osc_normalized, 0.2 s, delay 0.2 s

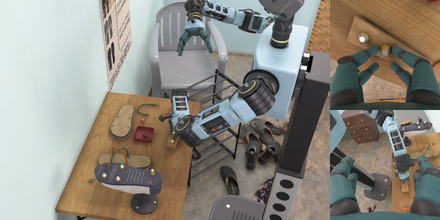R 389 -103 418, -30 80 -51, 95 24 -19, 112, tips 19 -66 131, 19 66 131, -19 66 131, -19 -66 131. L 413 19 33, 0 0 -100, 67 -75 0, 23, tips 18 19 131, 19 -20 131, -19 -20 131, -19 19 131. Base. Camera -13 1266 1341, 27 -70 -66, -93 -37 0

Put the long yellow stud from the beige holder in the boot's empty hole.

[0.000, 0.000, 0.000, 0.000, 0.000, 0.000, -1.00, 0.000, 0.000, 0.000, 0.000, 0.000, 0.000, 0.000, 0.000, 0.000, 0.000, 0.000, 0.000, 0.000, 0.000, 0.000, 0.000, 0.000, 0.000, 0.99, 0.000, -0.009, 0.000, 0.000, 0.014, -0.006, 0.000, 0.013, -0.006, 0.000, -0.010, -0.006, 0.000, 0.000, 0.000]
